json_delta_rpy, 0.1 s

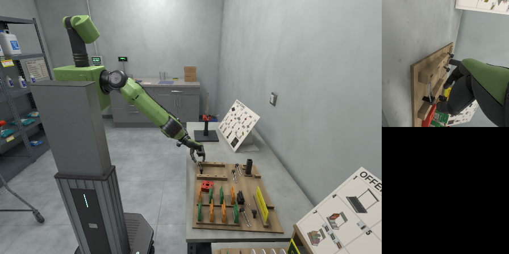R 88 -579 919, -86 -22 -46, 26 -96 -3, 20, tips 15 23 124, 15 71 125, 7 44 74, -10 40 66. Base. Camera -878 -584 1579, 91 6 -42, 7 -100 1

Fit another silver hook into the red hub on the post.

{"arm": {"position": {"x": -6.2, "y": -1.3, "z": -3.8}, "rotation": {"roll": 0.0, "pitch": -0.4, "yaw": 0.0}}}
